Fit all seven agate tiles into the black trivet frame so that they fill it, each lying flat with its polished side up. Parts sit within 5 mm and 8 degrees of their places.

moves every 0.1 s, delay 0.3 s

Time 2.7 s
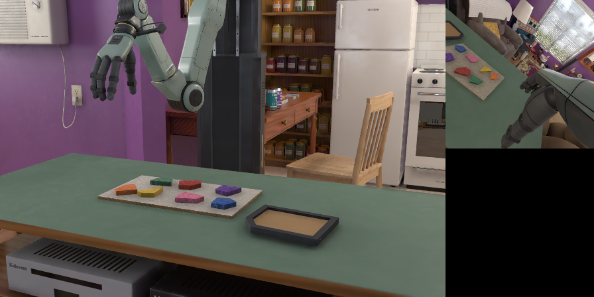C513 R428539609500600500468500405115t519487648i527625649m505626650r484626645e468551676

hold
B500500501
B500500505
B500500510
B500500515
B500500519
B500500524
R501500500 B500500529
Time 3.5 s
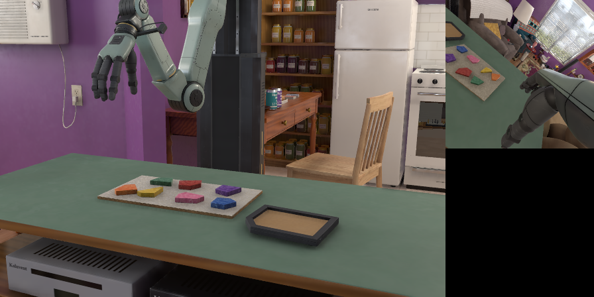C513 R431539608500600500470500405115t519487648i527625649m505626650r484626645e469551676

B500500533
B500500537
B500500541
B500500545
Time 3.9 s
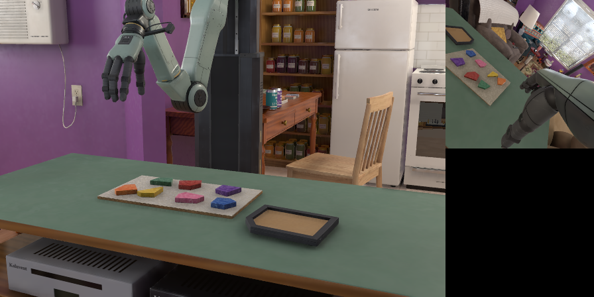C513 R439539603500600500477500403115t519487648i527625649m505626650r484626645e473551674

B500500548
B500500552
B500500555
R501500499 B500500558
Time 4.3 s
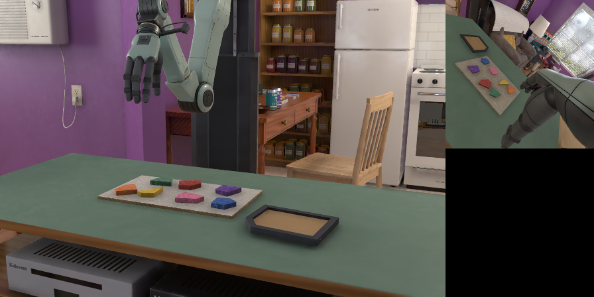C513 R454539597500600500490500401115t519487648i527625649m505626650r484626645e479551671

B500500560
B500500563
B500500565
B500500567
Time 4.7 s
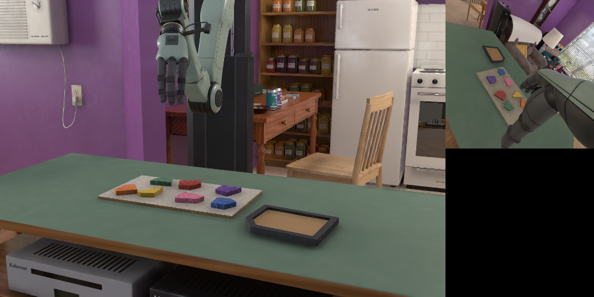C513 R476539591500600500507500400115t519487648i527625649m505626650r484626645e488551668

B500500568
B500500569
B500500570
B500500571
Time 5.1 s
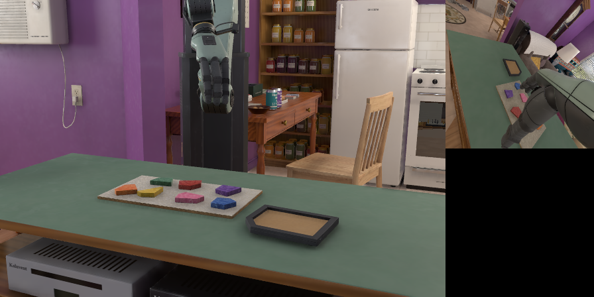C513 R505539590500600500529500404115t519487648i527625649m505626650r484626645e498551668

B500500570
B500500570
B500500570
B500500570
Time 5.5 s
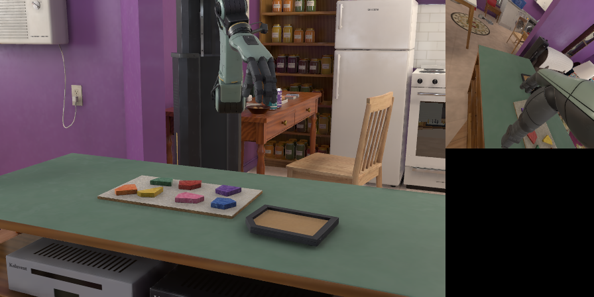C513 R533539594500600500549500413115t519487648i527625649m505626650r484626645e509551669

B500500568
B500500566
B500500564
B500500563
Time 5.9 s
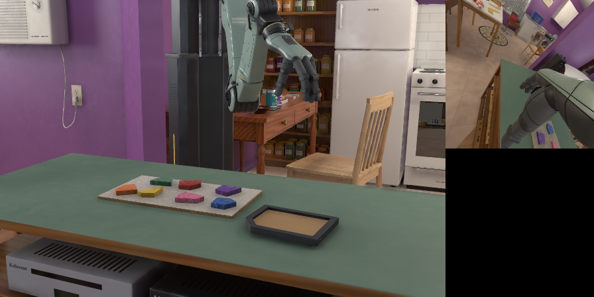C513 R555539603500600500564500424115t519487648i527625649m505626650r484626645e519551673

B500500560
B500500558
B500500555
B500500551
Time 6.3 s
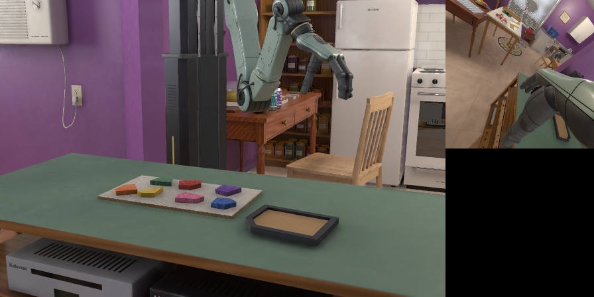C513 R579539619500600500579500439115t519487648i527625649m505626650r484626645e528551678

R499500500 B500500548
B500500545
B500500540
B500500536
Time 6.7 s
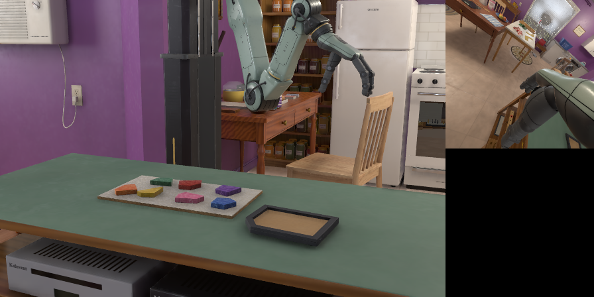C513 R592539631500600500587500451115t519487648i527625649m505626650r484626645e534551684

B500500532
B500500528
B500500523
B500500519
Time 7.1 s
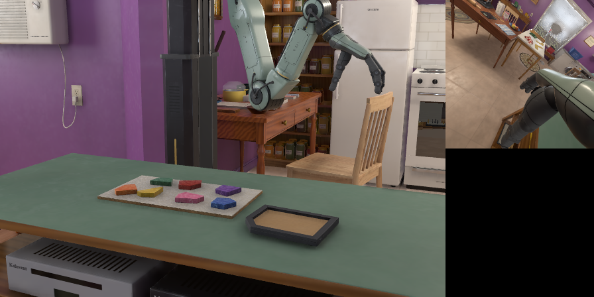C513 R602539643500600500593500462115t519487648i527625649m505626650r484626645e537551688

R499500499 B500500514
B500500509
hold
B504500501
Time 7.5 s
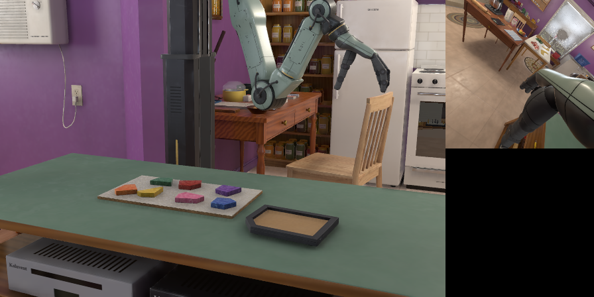C513 R607539651500600500595500468115t519487648i527625649m505626650r484626645e539551690

B514500500
B526500500
B537500500
B546500500
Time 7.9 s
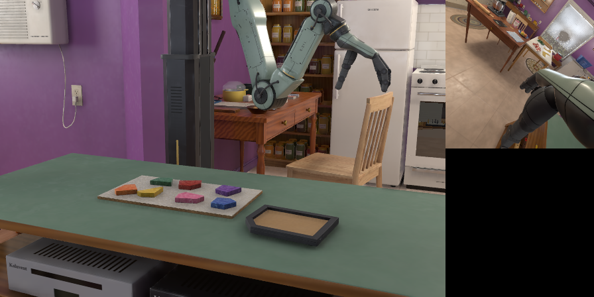C513 R608539652500600500595500469115t519487648i527625649m505626650r484626645e542551690

B552500500
B554500500
B553500501
B550500501
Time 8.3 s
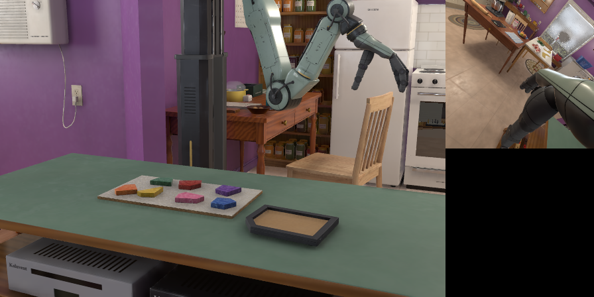C513 R628540645500600500595500469115t519487648i527625649m505626650r484626645e560551684

R500499500 B544500500
B534500500
B523500500
B511500500
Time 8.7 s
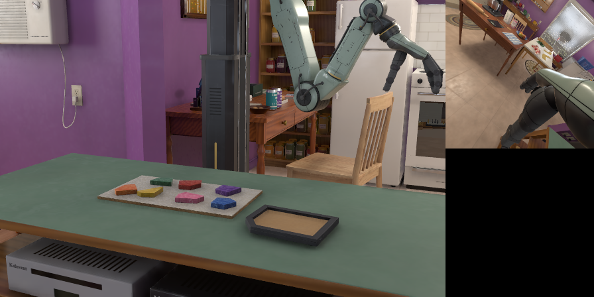C513 R647540639500600500595500470115t519487648i527625649m505626650r484626645e581551677

B503500498
B501500493
B502500487
B504500481
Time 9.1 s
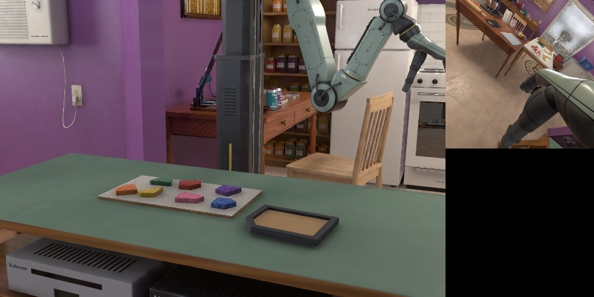C513 R655540637500600500595500470115t519487648i527625649m505626650r484626645e587551675

B505500476
B506500470
R498500500 B508500465
B509500460
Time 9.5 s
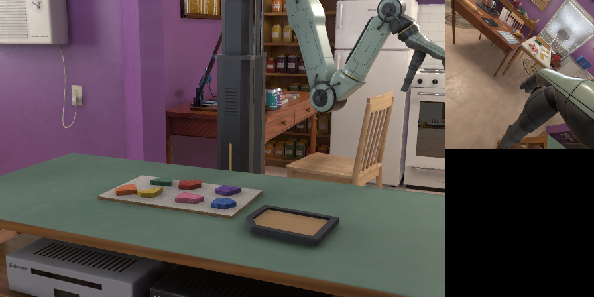C513 R653539631500600500594500465115t519487648i527625649m505626650r484626645e587551673

B510500455
R501500499 B511499451
B512499447
B512499444
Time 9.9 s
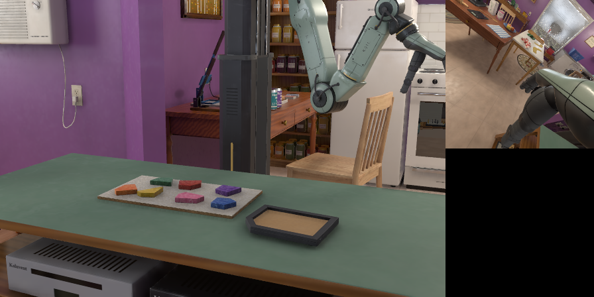C513 R646539616500600500589500454115t519487648i527625649m505626650r484626645e586551667

B513499441
B514499438
B514499436
B514499434
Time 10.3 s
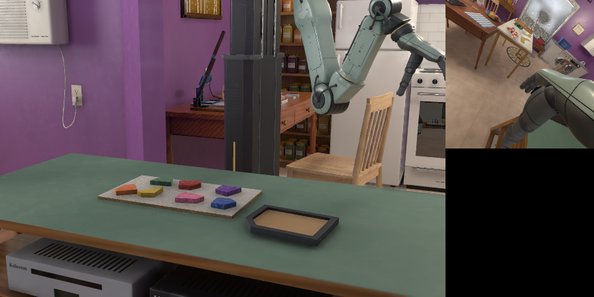C513 R635539598500600500579500439115t519487648i527625649m505626650r484626645e584551658

R499500500 B515499432
B516499431
B516499431
B515499431
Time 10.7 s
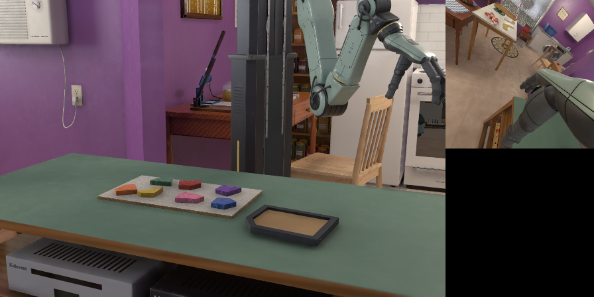C513 R620539582500600500567500426115t519487648i527625649m505626650r484626645e580551648

B515499431
B515499432
B515499434
B514499436
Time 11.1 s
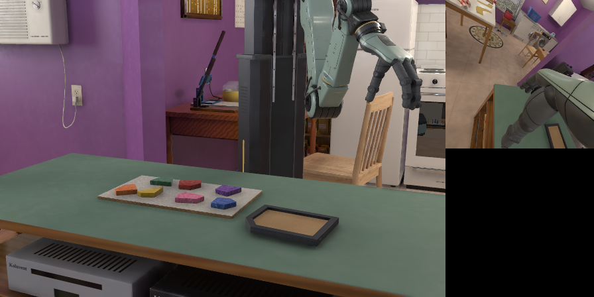C513 R599540565500600500550500414115t519487648i527625649m505626650r484626645e574551639

B514499438
B513499441
B512499445
B511499448
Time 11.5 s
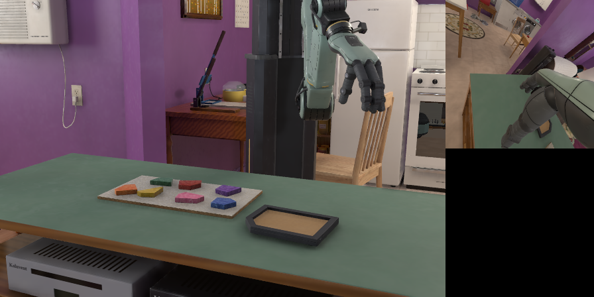C513 R573539554500600500530500404115t519487648i527625649m505626650r484626645e566551632

B511499452
B510499456
B509499461
R501500500 B507499466
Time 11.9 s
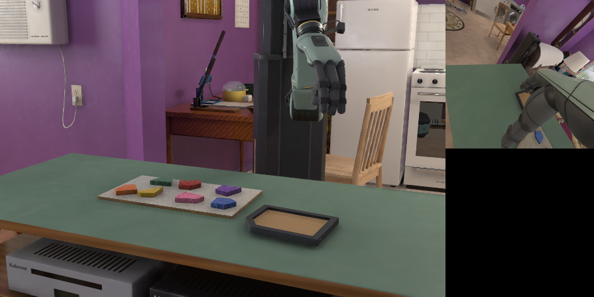C513 R555539549500600500516500401115t519487648i527625649m505626650r484626645e559551627

B506499472
B505499477
B504499482
R501500500 B503499488
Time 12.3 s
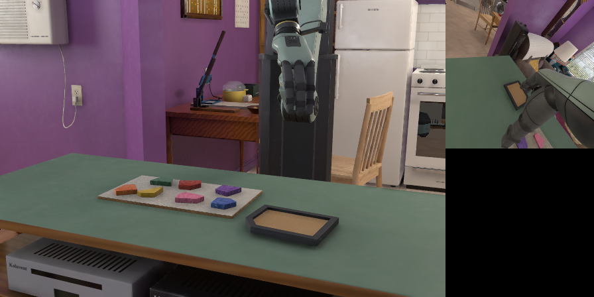C513 R541540548500600500504500400115t519487648i527625649m505626650r484626645e554551625

B501499494
hold
hold
hold
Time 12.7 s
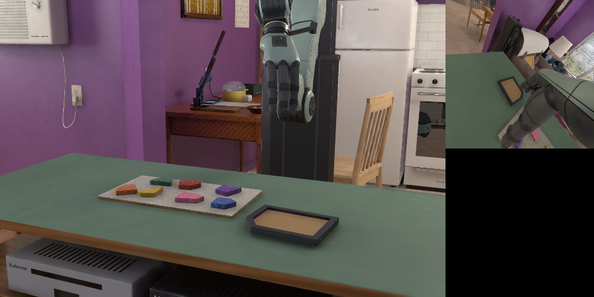C513 R535540547500600500499500400115t519487648i527625649m505626650r484626645e552551624

hold
B500500500
Ri499500500m500492500r500498500
Ri496500500m500469494r500477500
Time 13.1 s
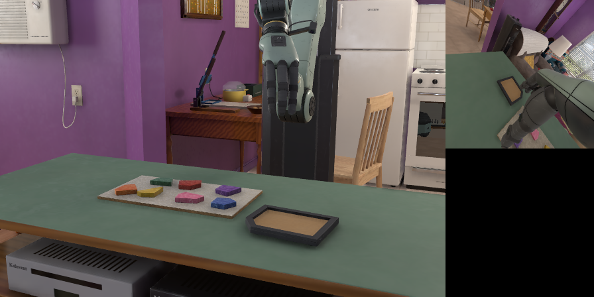C513 R535539548500600500499500400115t519487648i527625649m505626650r484626645e552551624

Ri494500499m501441472r501439484
Ri494500499m502440447r502428448
Rm502465454r502454439
Rm501489475r502487456
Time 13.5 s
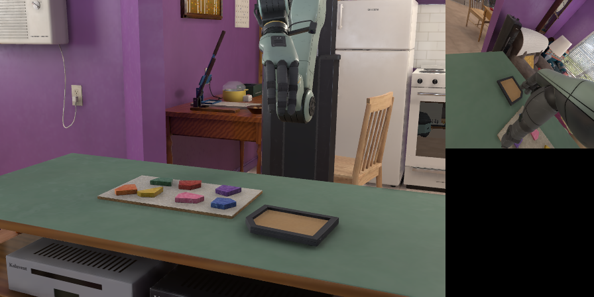C513 R535539548500600500499500400107t519487648i525625649m505602646r484609646e552551624

Rm501497492r501499487
Rm501499494r501500495
hold
hold
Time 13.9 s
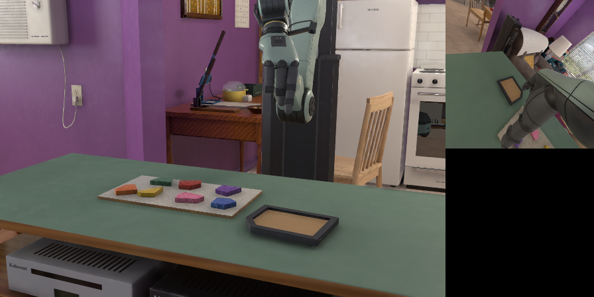C513 R535539548500600500499500400083t519487648i520625648m507553595r486549583e552551624

hold
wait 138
R491501498499501500500t500503501i500490502
R480503495497503500500t500506501i500487502
R468506496497502500500t500509501i500486501
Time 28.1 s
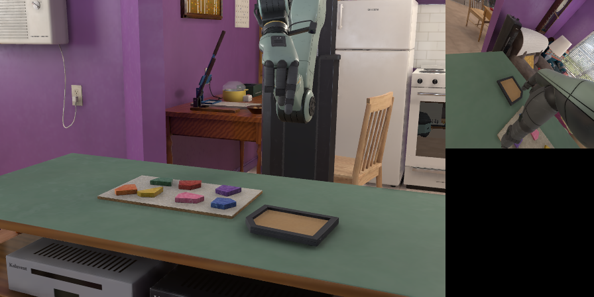C513 R535539548500600500499500400083t519487647i520625648m508552590r487548580e552551624

R458508498498501501500t500510500i500489500
R447511500498500501500t500510500i500490500
R440514502499498501500t500510500i500490500
R437516503499497501500t500510500i500489500
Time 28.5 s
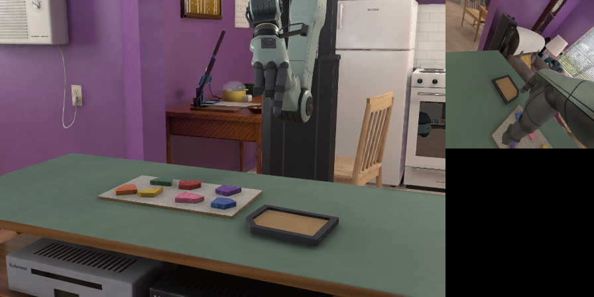C513 R525541546500600497497497400067t520495649i520610650m508552590r487548580e548551625

R437517504499497501500t500511500i500495500
R439519505500496501500t500511500i500496500
R440521505501495501500t500502500i500496500
R441523505501495501500t500511499i501484498m500500497r500500497
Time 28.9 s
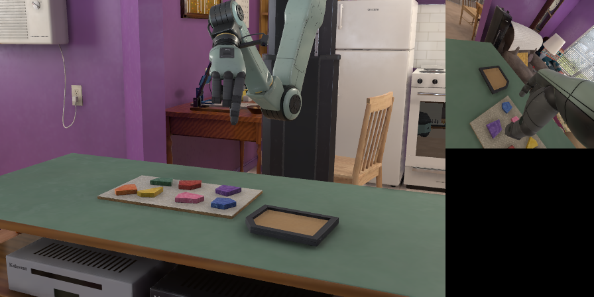C513 R495549547500600495501495400045t520510649i520596650m508552590r487548580e537548625

R443525505501495501500t500501500i499500500m499500500r499500500
R446526504501495501500i500503500m500500501
R449526504500495501500t500499500i499508501
R454527504500495501500
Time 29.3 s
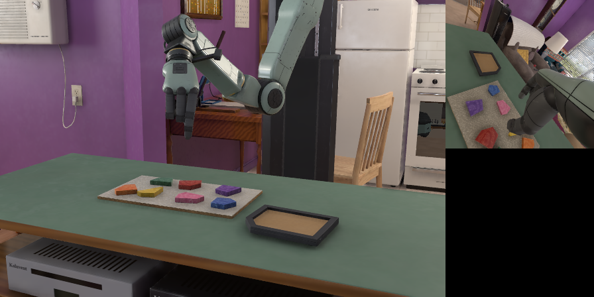C513 R469559549500600497509497400031t520519648i520586649m508552588r487548578e524543624

R459528504501495502500
R467526503501496502500
R476522502501497501500
R485516502
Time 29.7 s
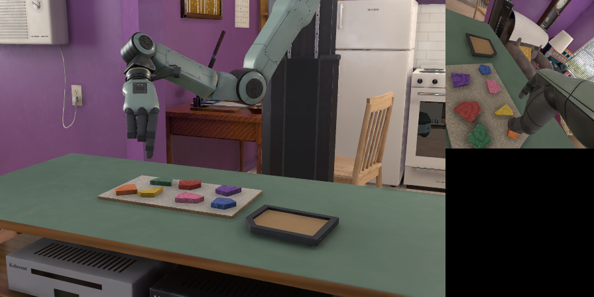C513 R451570551501600498516498401036t520518648i519594650m508552590r486548580e511534622

R492509501501499501500
R497504500
R499501500
R501501500
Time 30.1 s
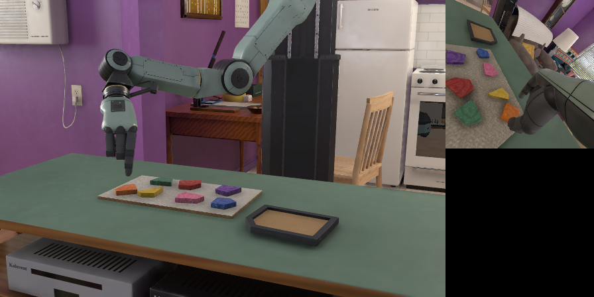C513 R441579552501600499520499402036t520518648i519594650m508552590r486548580e505530621

hold
R501500500500499500500
hold
hold
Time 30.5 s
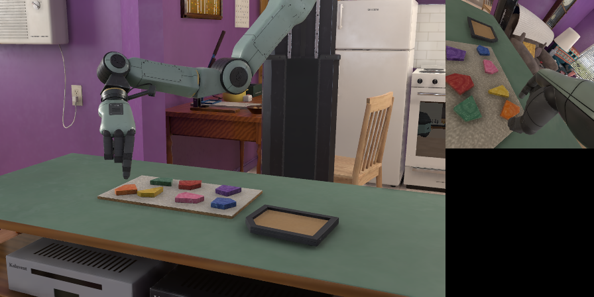C513 R440579552500600500520500402036t520518648i519594650m508552590r486548580e505530621

R499508501
R499516502501500501500
R500520501
R500520500
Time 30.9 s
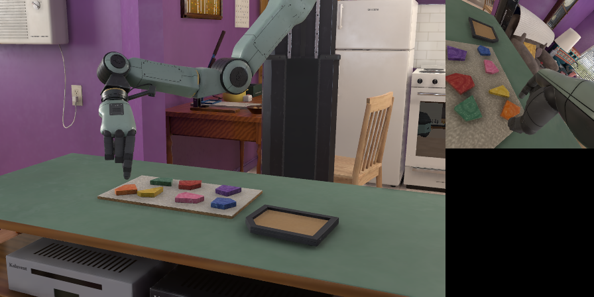C513 R440580552500600500521500402036t520518648i519594650m508552590r486548580e505529621

R500515500
R500510500
R500505500
R500502500
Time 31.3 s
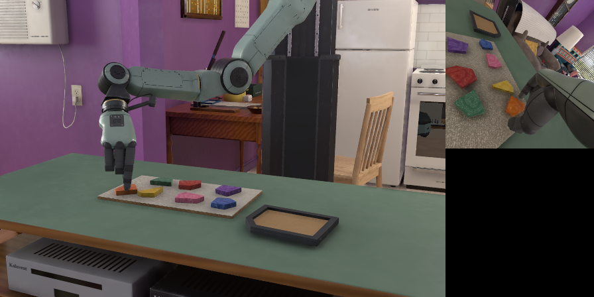C513 R440588552500600501521501402036t520518648i519594650m508552590r486548580e505530621

R500502500500500500500
hold
hold
R500500500t500504500i500496500
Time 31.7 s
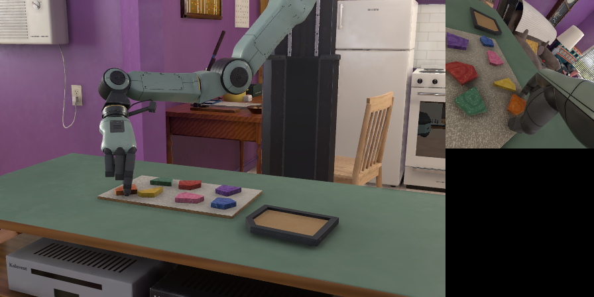C513 R440590552500600500521500402036t520518648i519594650m508552590r486548580e505530621

R500499500t500506500i500495500
Ri500495500
Rt500504500i500494500
Rt499503500i500494500
Rt500499500i500499500
Rt500503500i500496499m500500499r501500499
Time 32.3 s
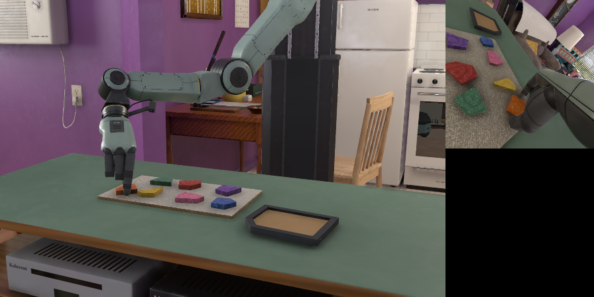C513 R440590552500600500521500402028t520524648i519590650m508552590r486548580e505530621

Rt501508499i501492498m500500496r501500497
Rt501511498i502489498r500500496
Rm500500496r500500496
Rt501511498i501489498m500500496r500500497
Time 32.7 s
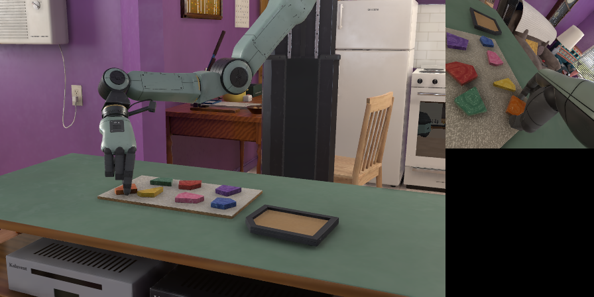C513 R440590552500600500521500402026t520524649i519587650m508553587r487548578e505530621

R500499500m500500496r500500497
R500495500m500500496r500500497
R502490499m500500496r500501497
R509486494500502500500m500500496r500501497
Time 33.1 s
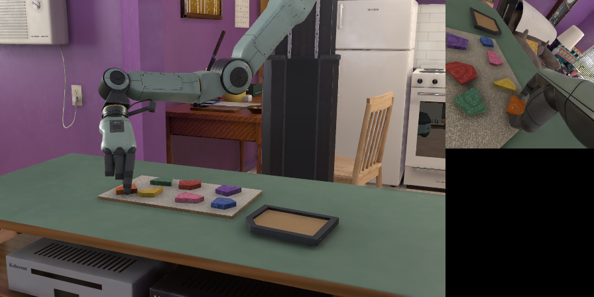C513 R440590552500600500521500402026t520525648i519586650m508553583r487548574e505530621

R518485488499504500500
R531487479499508500500m500501497r500501497
R542489472499511499500
R549492467499512499500
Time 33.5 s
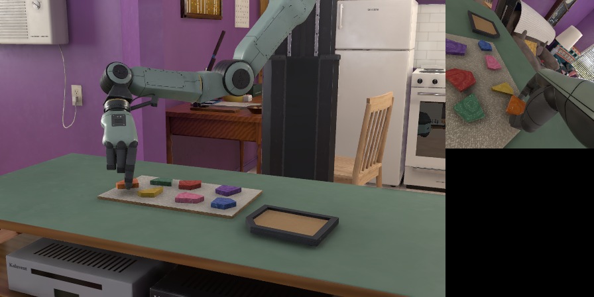C513 R444584550499600500518500402026t520525648i519586650m508553578r487549570e509532621

R551495465499512500500r500502499
R552497465498513500500
R552497465498513500500
R552498465498512500500
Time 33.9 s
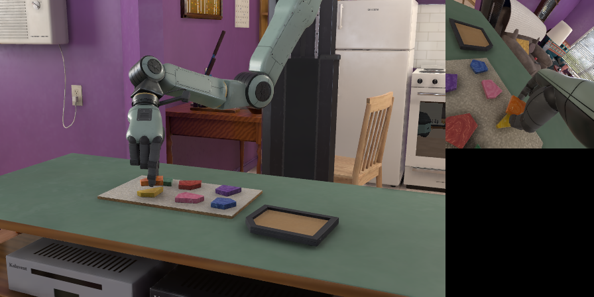C513 R464580536500600499500499400026t520525648i519586650m508554576r487551568e525542620

R552499465498512500500
R552501466498512500500
R552501465498512500500
R552501465498512501500
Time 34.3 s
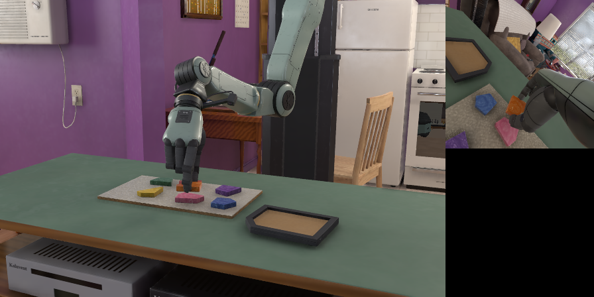C513 R487580520499600496481496402026t520525648i519586650m508554576r487552567e539547619

R552502465498512501500
R552503465499512500500
R551504465499511500500
R547504467498510501500
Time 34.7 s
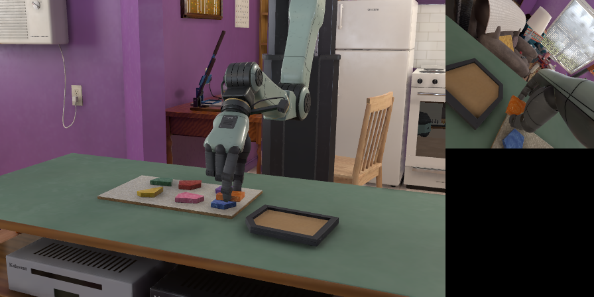C513 R513581503497600494461494408026t520525648i519586650m508554576r487552567e550548615

R543505472498509501500
R534504478499508500500
R525504484499505500500
R515503489499502500500
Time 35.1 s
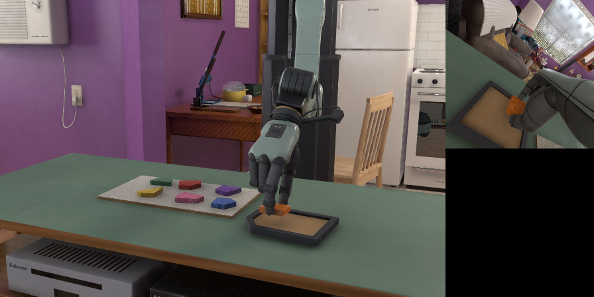C513 R531582491495600493448492415026t520525648i519586650m508554576r487552567e558545606

R509503494
R504501497
R502500499
hold
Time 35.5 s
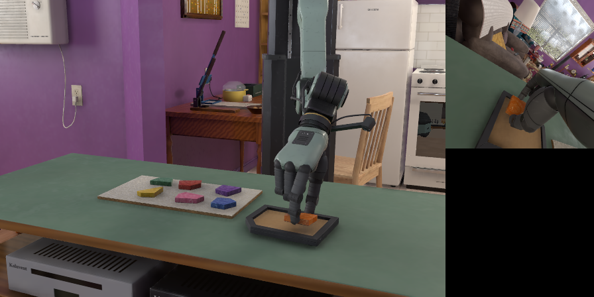C513 R539584486495600493444491417026t520525648i519586650m508554576r487552567e562543602

hold
hold
R500499500500501500500
hold
hold
